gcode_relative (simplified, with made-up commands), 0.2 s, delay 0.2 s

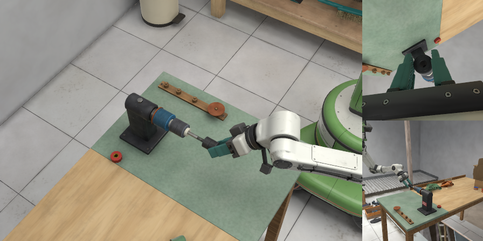R 692 -284 148, 27 -69 -67, 93 0 37, 32. Base. Camera 1308 82 1256, -47 -37 -80, -58 82 -4

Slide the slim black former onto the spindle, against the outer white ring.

G91 G1 X-0.1 Y-15.5 Z-0.4 A0.0 B0.0 C0.0 S0.3
